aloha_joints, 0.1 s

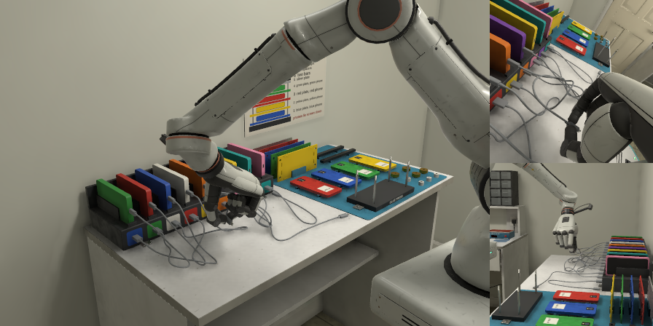R joints -41 34 96 -60 84 123, 567 250 67, 15 3 -99, 9 -100 -2, 0, tips 24 53 154, 26 77 156, 9 64 89, -14 61 80, -31 59 72. Torso joints 518. Base. Camera -288 748 572, 79 -51 -34, -55 -84 -2
[-0.709, 0.599, 1.670, -1.046, 1.463, 2.141, 0.00, 0.024, 0.053, 0.154, 0.026, 0.077, 0.156, 0.009, 0.064, 0.089, -0.014, 0.061, 0.080, -0.031, 0.059, 0.072, 0.518, 0.000, 0.000, 0.000]

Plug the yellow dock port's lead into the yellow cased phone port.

[-0.692, 0.505, 1.802, -1.076, 1.334, 2.090, 0.00, 0.025, 0.061, 0.151, 0.028, 0.069, 0.152, 0.009, 0.064, 0.089, -0.014, 0.061, 0.079, -0.030, 0.059, 0.072, 0.518, 0.000, 0.000, 0.000]
